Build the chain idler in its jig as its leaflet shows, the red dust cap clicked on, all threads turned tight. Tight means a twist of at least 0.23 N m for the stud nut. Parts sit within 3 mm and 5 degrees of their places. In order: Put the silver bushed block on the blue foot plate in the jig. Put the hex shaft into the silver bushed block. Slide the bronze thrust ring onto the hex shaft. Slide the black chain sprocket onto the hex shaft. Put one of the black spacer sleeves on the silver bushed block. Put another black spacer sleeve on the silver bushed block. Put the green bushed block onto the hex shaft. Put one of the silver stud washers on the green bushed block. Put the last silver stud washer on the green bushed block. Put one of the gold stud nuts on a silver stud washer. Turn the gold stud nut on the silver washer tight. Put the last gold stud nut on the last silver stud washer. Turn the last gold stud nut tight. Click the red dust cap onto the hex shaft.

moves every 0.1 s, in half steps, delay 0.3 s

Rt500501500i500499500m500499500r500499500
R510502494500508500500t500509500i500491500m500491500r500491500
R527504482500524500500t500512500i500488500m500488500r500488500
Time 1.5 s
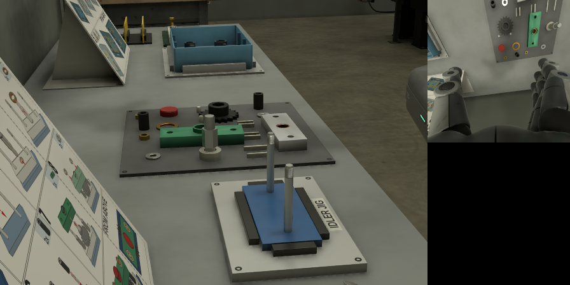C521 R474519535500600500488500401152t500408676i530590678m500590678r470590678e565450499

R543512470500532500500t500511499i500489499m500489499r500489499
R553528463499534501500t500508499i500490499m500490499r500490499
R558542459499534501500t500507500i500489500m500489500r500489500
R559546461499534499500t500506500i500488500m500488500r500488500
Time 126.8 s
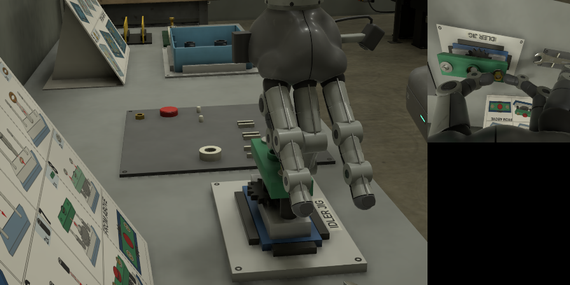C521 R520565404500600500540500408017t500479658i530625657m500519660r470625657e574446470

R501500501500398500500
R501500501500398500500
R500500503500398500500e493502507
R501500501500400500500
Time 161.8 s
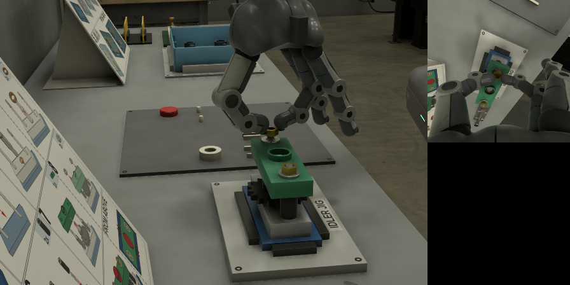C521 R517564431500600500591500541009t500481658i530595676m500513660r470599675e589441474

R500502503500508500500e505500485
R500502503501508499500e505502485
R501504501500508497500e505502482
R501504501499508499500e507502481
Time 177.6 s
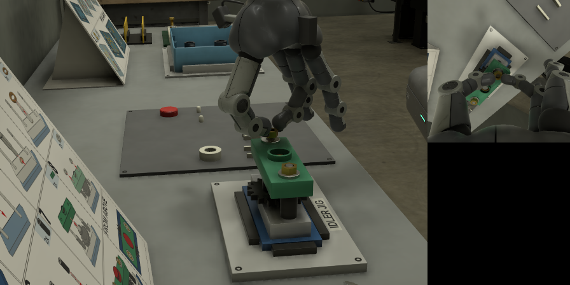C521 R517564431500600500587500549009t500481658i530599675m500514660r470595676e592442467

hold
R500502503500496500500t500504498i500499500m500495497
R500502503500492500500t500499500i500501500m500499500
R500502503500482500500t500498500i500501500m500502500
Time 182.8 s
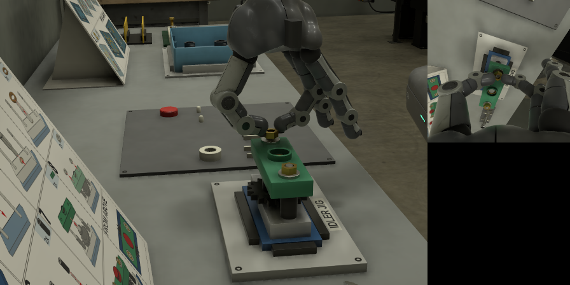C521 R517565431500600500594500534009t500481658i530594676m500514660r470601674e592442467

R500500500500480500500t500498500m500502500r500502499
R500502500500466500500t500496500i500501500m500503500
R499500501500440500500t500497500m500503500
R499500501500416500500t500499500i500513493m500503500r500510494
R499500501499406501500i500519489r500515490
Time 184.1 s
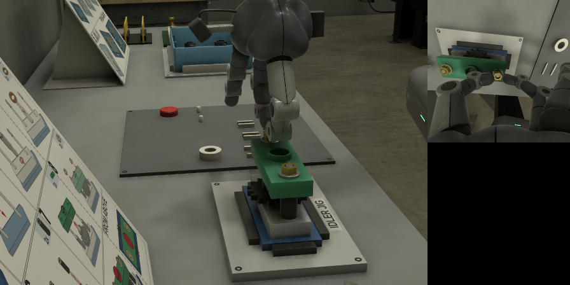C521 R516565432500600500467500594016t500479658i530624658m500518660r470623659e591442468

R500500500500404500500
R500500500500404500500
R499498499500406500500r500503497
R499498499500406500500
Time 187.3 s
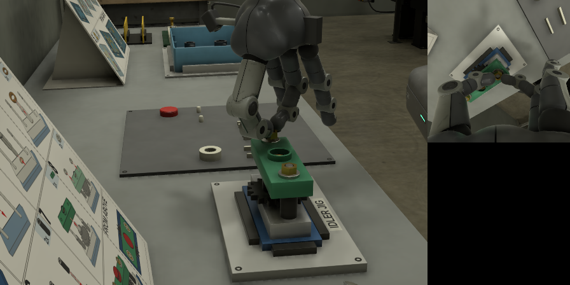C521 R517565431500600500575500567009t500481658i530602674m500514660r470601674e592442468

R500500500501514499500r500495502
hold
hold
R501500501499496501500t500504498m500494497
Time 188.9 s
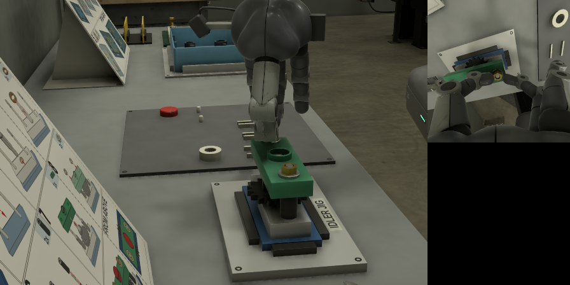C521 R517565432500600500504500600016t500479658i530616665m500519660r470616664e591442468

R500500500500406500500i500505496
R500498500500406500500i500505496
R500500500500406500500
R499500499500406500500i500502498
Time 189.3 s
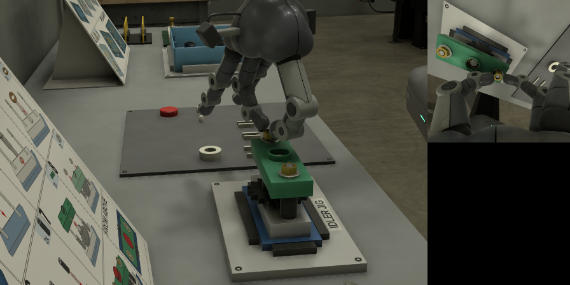C521 R516565432500600500436500577016t500479658i530621660m500519660r470624657e590442469

R499500499500406500500i500502498r500500499
R500498500500406500500i500503497
R500500500500404500500r500501499
R501500499500418500500
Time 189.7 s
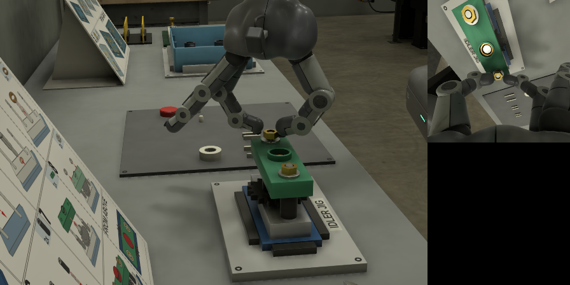C521 R516565431500600500401500515016t500479658i530622660m500519660r470624658e590442470

R500500500500456500500
hold
Ri500504496
hold
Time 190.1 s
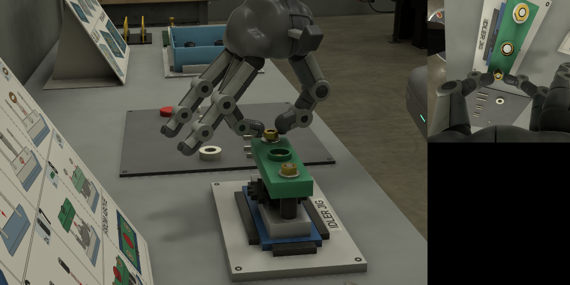C521 R516565431500600500409500459016t500479658i530622659m500519660r470625656e590442470

Rt500505500i500503497m500495500
R500500500500502500500
R500500500500508500500t500505500m500495500
R500500500500522500500t500499500i500503497m500495500
R497500500500542500500t500501498i500502498m500497498r500499501
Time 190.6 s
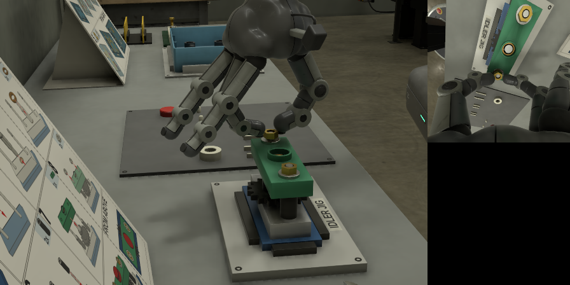C521 R516565431500600500408500460010t500482658i530622660m500516660r470625657e590442470

R499502501500568500500t500502497i500500499m500495497r500494505e502502490
R501502501500588500500i500499501m500497497r500493506
R501500501500594500500t500505498i500498502m500495498r500492506
R501500501499596499500t500506498i500498502m500494497r500492506
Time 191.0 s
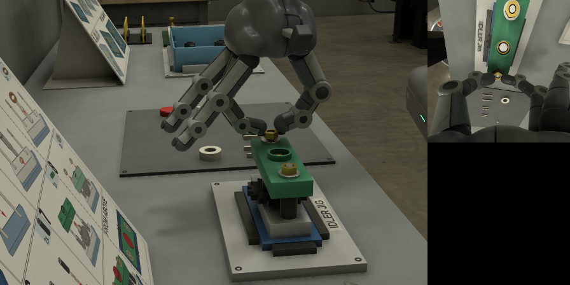C521 R516565431500600500400500491010t500481658i530620661m500514660r470623658e590442470

R500500500500596500500i500496503m500493497r500492506
R500502500500594500500t500506497i500495504m500492496r500492505
R499502501500594500500i500496503m500491496r500492505
R500502503500594500500t500507496i500497502m500490495r500492505
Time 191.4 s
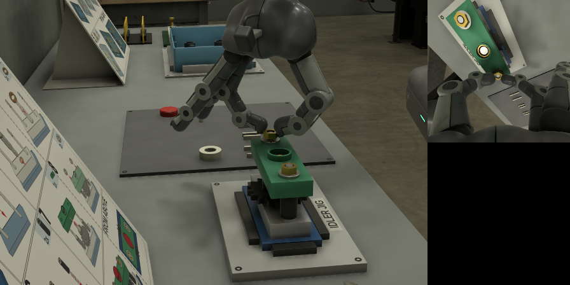C521 R516565431500600500420500560009t500482658i530616665m500514660r470613666e590442469

R501502501500596500500i500497502r500492505
R501502501500596500500i500497502r500492505
R501502501500594500500i500497502r500493504
R501502501500594500500
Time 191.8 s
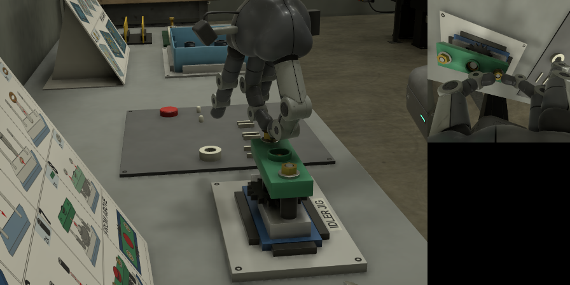C521 R517565432500600500481500598009t500482658i530610669m500514660r470604672e591442469

R500502500501596499500e505502488
R500502500501596499500
R501502501500594500500
R501502501500594500500
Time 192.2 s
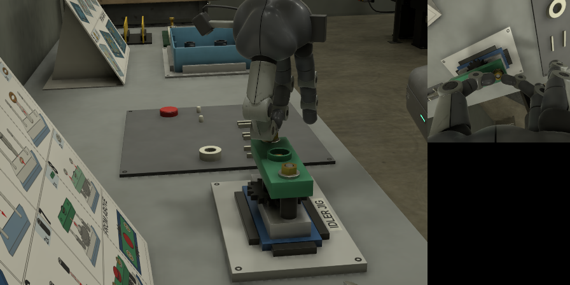C521 R517565431500600500552500586009t500482658i530608670m500514660r470597676e592442468

R501502501500572500500
R500502503500534500500
hold
hold
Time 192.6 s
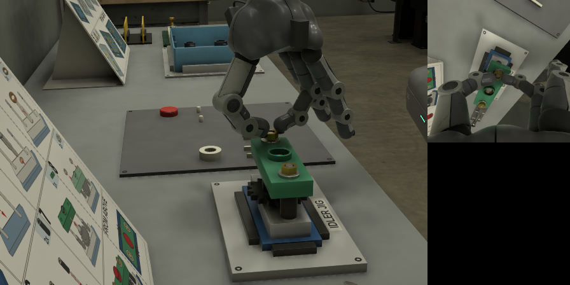C521 R517565431500600500593500536009t500482658i530607671m500514660r470597676e592442467

Rt500505498i500499501m500493497
R500502503500492500500t500502499m500497499
R500502503500480500500t500499500i500500499m500501500
R500502503500466500500t500498500m500502500
R500502503500438500500t500497500i500502499m500503500
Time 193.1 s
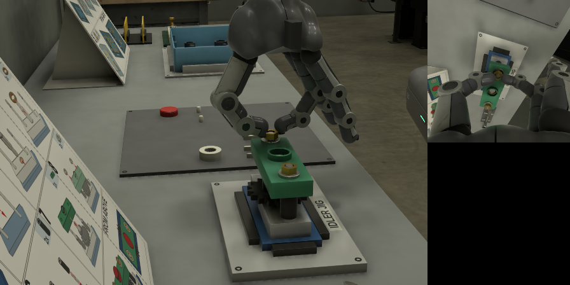C521 R517565431500600500595500533009t500482658i530607671m500514660r470597676e592442467

R500500500500412500500t500497500i500505497m500503500
R499500501500402500500
R499500501500402500500i500503498
R499500501500402500500t500501500i500506496m500501500r500513492
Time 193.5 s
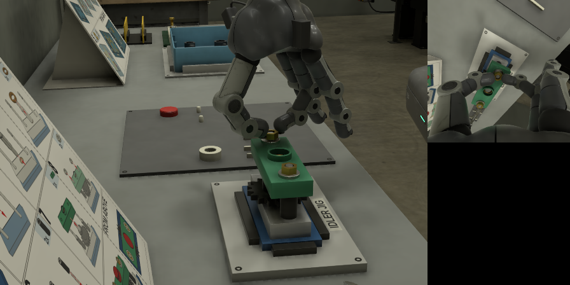C521 R517565432500600500576500565013t500479658i530603673m500516660r470597676e592442468

R500498500500402500500t500501500i500506495r500520488
R500498500500402500500i500507495r500520487
R497500500500402500500i500508493r500514489
R497500500500402500500i500511491r500506495
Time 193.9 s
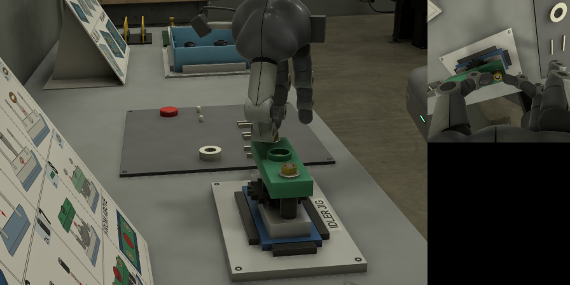C521 R517565432500600500511500599016t500478658i530610669m500518660r470603672e591442469

R499500499500402500500i500505496r500509492
R500500500500402500500i500509492r500508493
R500500500500402500500i500505496r500505496
R499500499500402500500i500504496r500503497
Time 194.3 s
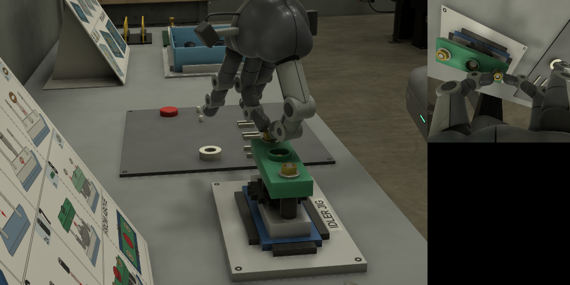C521 R516565432500600500440500580016t500479658i530618663m500518660r470618663e590442469

R500500497500402500500i500503497e500500494
R500500500500402500500r500501499
R501500499500408500500
R499500501500444500500
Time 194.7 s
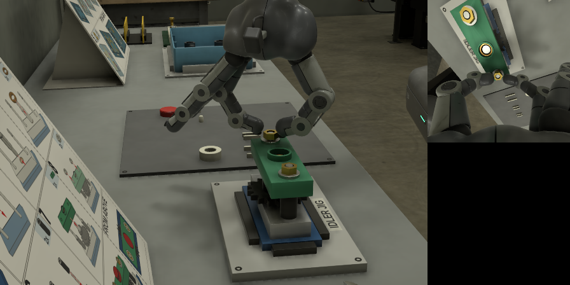C521 R516565431500600500401500516016t500479658i530623658m500518660r470624658e590442469

R500500500500482500500
hold
hold
R500498500500504500500t500504500m500496500
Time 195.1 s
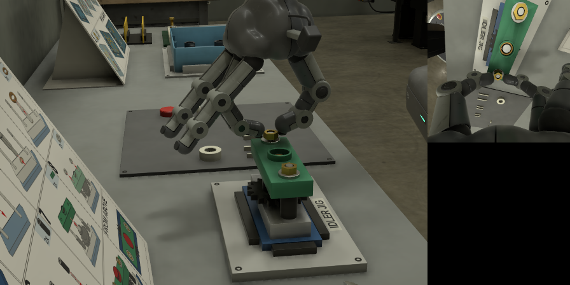C521 R516565431500600500407500463016t500479658i530625657m500518660r470625657e590442470

R500498500500506500500t500505500m500495500
R500500500500518500500t500505500m500495500
R499500501500534500500t500499500m500495500
R499502501500560500500t500500499m500498499
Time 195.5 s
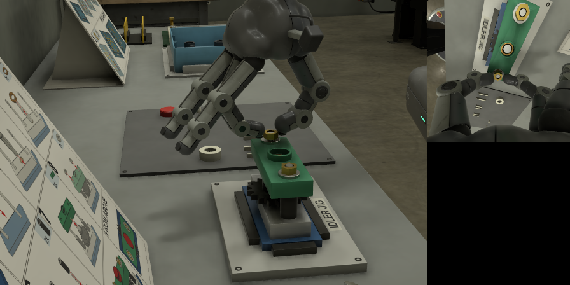C521 R516565431500600500406500465013t500481658i530625657m500517660r470625657e590442470

R499502501500586500500t500503497i500496504m500495497r500496504
R501502501500596500500t500506496i500493506m500492495r500493506
R501502501500598500500t500507496i500493506r500493506
R501500501500598500500i500492506m500491495r500492506
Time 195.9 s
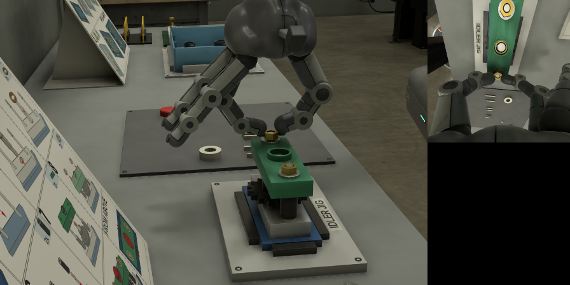C521 R516565431500600500400500500010t500481658i530625657m500514660r470625657e590442469

R501500501500598500500i500492506r500492506
R501500501500598500500i500492506r500492506
R501500501500598500500i500492505r500492505
R501502501500598500500i500492505r500492505
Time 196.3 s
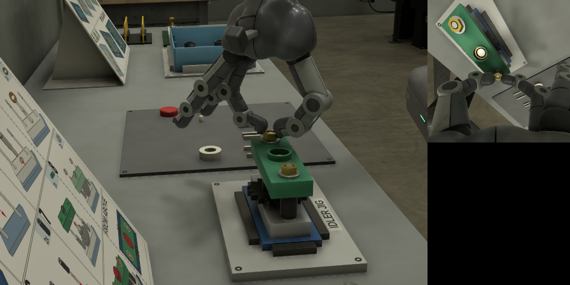C521 R516565432500600500427500568009t500481658i530616664m500514660r470616664e590442469

R501502501500598500500i500492505r500493504
R501500501500598500500t500507497i500492505r500492504e505500490
R500500500500598500500
R500502500500598500500i500497501r500494503
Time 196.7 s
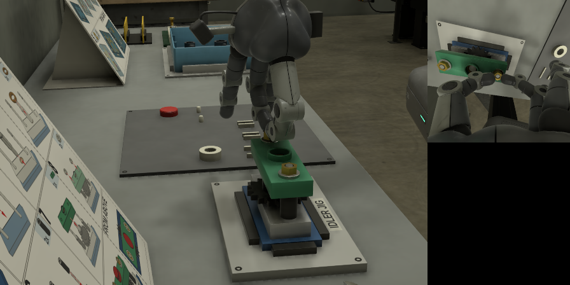C521 R517565432500600500494500600009t500481658i530606671m500514660r470606671e591442469

R500502500500598500500r500494503
R500502500500598500500i500499500
R500502500500590500500i500497501
R500502500500556500500i500496502
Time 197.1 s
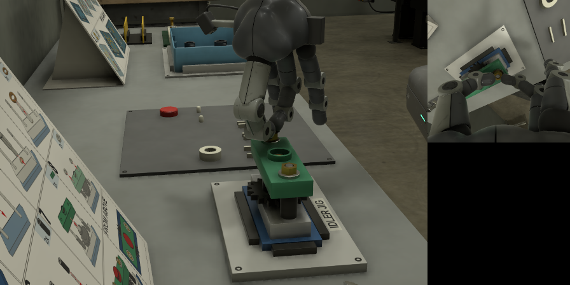C521 R517565431500600500564500576009t500481658i530599675m500514660r470598675e592442467

hold
hold
hold
Rt500503499m500495498
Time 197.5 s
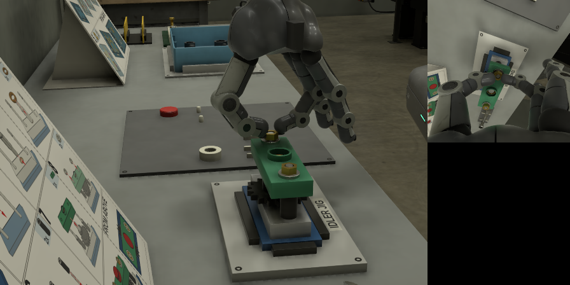C521 R517565431500600500594500533009t500481658i530596676m500514660r470595676e592442466

R500500503499492499500t500499500i500501500m500499500
R500500503500480500500t500498500m500502500
R500502500500466500500t500497500m500503500
R500500500500438500500t500497500m500503500
R499500501500414500500t500499500i500505497m500503500r500505497
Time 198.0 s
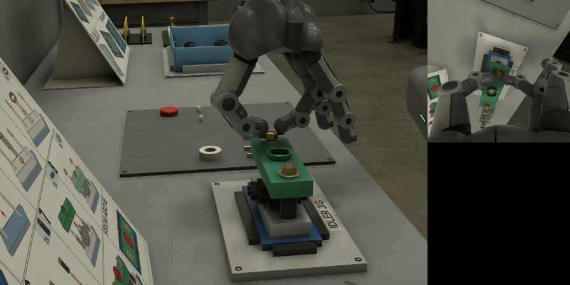C521 R517565432500600500593500537010t500481658i530596676m500514660r470595676e592442467

R499500501500404500500i500510494r500511494
R499500501500402500500i500515491r500518489
R500498500500400500500i500516490r500519489
R500498500500400500500i500515489r500516489
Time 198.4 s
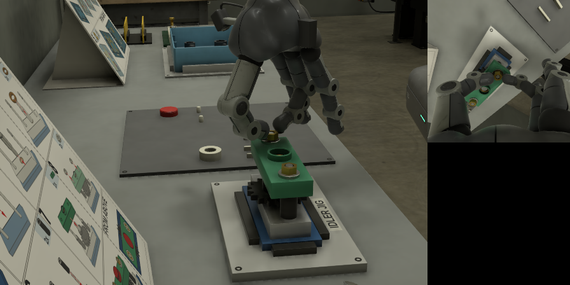C521 R517565432500600500562500578015t500478658i530599675m500517660r470597675e591442467

R499500501500402500500i500512491r500511492
R497500500500402500500i500508493
R499500499500402500500i500505496
R500500500500402500500r500504496
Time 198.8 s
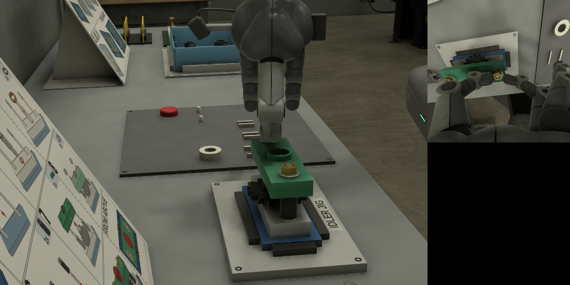C521 R517565432500600500490500600016t500479658i530617663m500518660r470618663e591442469

R500500500500402500500i500504496
R499500499499402499500i500502498
R499500499500402500500e499502496
R499500499500402500500i500503497r500503497
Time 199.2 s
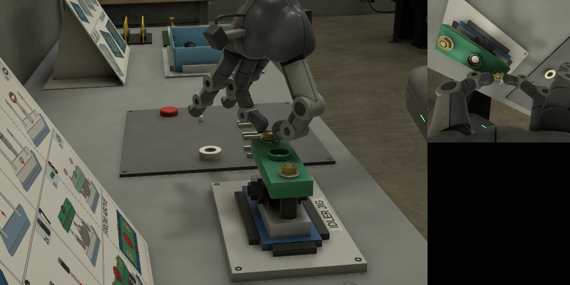C521 R516565432500600500425500566016t500479658i530623658m500518660r470622659e590442469

R501500499500402500500
R500500500500410500500r500503497
R500500500500444500500r500503497
hold
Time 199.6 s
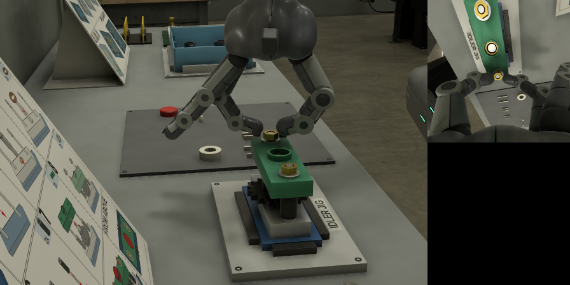C521 R516565431500600500400500496016t500479658i530622659m500518660r470620661e590442469

R500500500500498500500r500503497
Rr500503497
Rt500505500i500502498m500496500r500507494
R500500500500504500500m500495500
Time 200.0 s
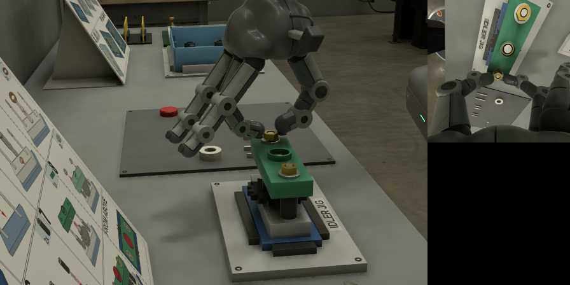C521 R516565431500600500408500462016t500479658i530622659m500518660r470617663e589442470

R500500500500508500500t500505500m500495500
R500500500500518500500t500499499i500503497m500495500
R500500500500532500500t500501498i500503497m500498498r500501499
R500502500500560500500t500503498i500501499m500495497r500498502
R501502501500586500500i500499501m500496497r500495504
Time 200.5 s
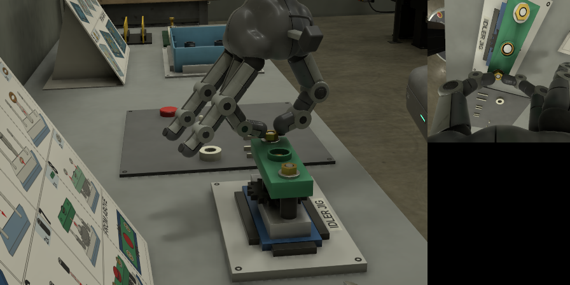C521 R516565431500600500406500466010t500482659i530621660m500515660r470624658e590442470

R500500503500596500500t500504498i500497502m500494497r500494505
R500500503500598500500t500505498i500496503m500493497r500494505
R500500503500598500500i500495503r500492506
R501500501500600500500t500506497i500492506m500492496
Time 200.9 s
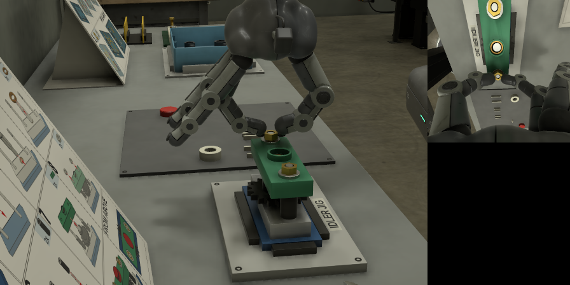C521 R516565431500600500402500517010t500481658i530619662m500514660r470620661e590442469

R501500501500600500500i500492505m500491495r500495504
R501500501500598500500t500507497i500492505m500490495r500493504
R501500501500598500500i500492505r500494504e505502490
R501502501500598500500i500492505
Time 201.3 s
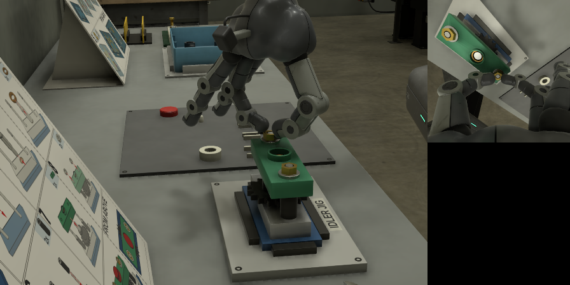C521 R516565432500600500441500581009t500481658i530612667m500514660r470612667e590442469

R501502501500596500500i500492504r500494503
R501502501500598500500
R500502500500598500500
R500502500500598500500i500496501r500495502
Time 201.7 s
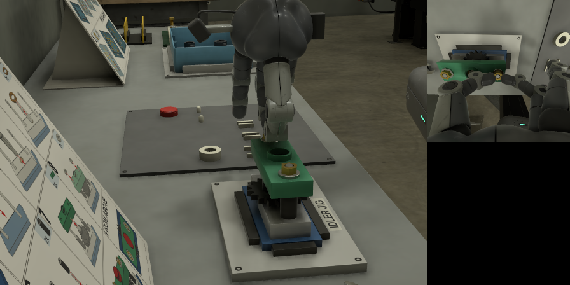C521 R517565432500600500512500599009t500481658i530602673m500514660r470606671e591442468

R500502500501598499500
R500502500501592499500r500495502
R500502500500556500500
hold
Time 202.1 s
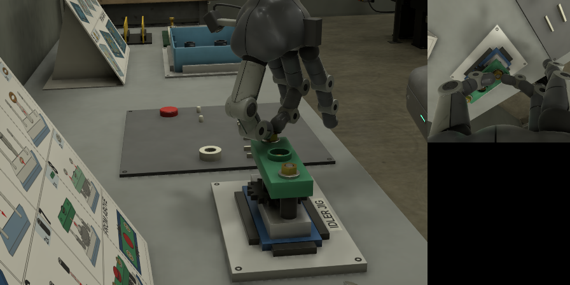C521 R517565431500600500577500564009t500481658i530596675m500514660r470599674e592442467

hold
hold
Rt500503498m500495497
R500502503500492500500t500500499m500499500
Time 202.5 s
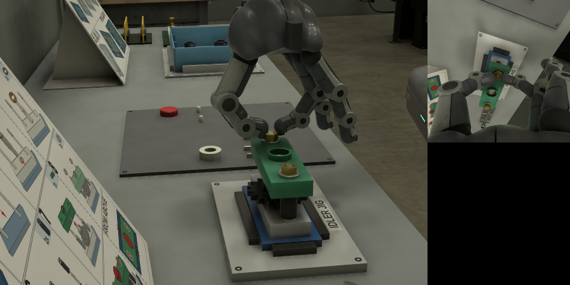C521 R517565431500600500594500534009t500481658i530594676m500514660r470596676e592442466

R500502503500480500500t500498500m500502500
R499500501500464500500t500497500m500503500
R500500500500438500500t500497500m500504500
R500500500500416500500t500498500i500507497r500507497
R499500501500406500500t500500499i500515492m500502500r500518490
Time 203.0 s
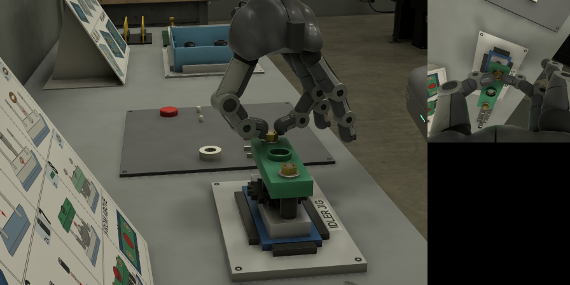C521 R517565432500600500590500543011t500480658i530594676m500515660r470596676e592442467

R499500501500404500500t500501500i500521488r500520488
R499500501500404500500i500519488r500517488
R500500500500406500500i500515489r500513491
R499500499500406500500i500509493r500509493
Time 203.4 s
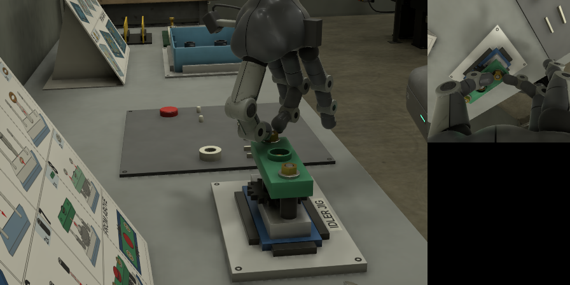C521 R517565432500600500546500589016t500478658i530604671m500518660r470607670e591442468

R499500499500406500500i500506495
R499498501500406500500
R499498501500406500500r500501499
R500500500500406500500e499500496
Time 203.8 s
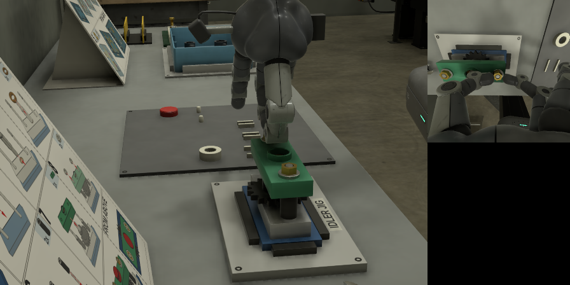C521 R516565432500600500475500597016t500479658i530622659m500518660r470623658e590442469

R499500499500406500500
R500500497500406500500
R500500500501406499500
R500500500501406499500
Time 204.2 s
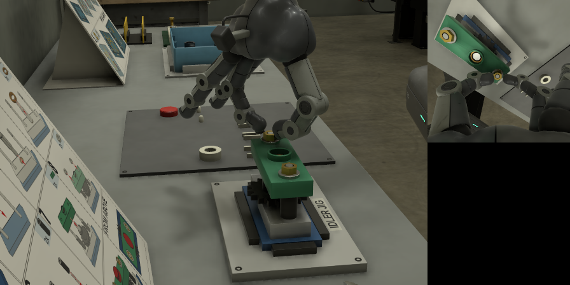C521 R516565431500600500417500556016t500479658i530624657m500518660r470625657e590442469

R499500499500404500500
R500500500500402500500
R501500501500424500500
R500500500500464500500
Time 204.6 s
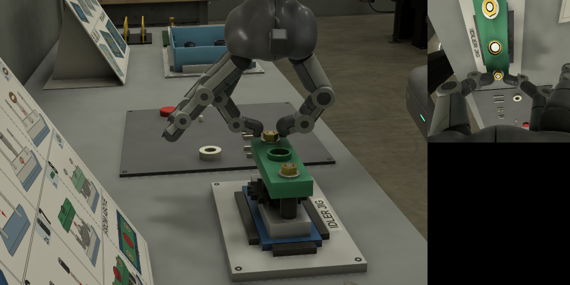C521 R516565431500600500401500486016t500479658i530624657m500518660r470625657e589442469

hold
hold
hold
R500500500500504500500t500505500m500495500
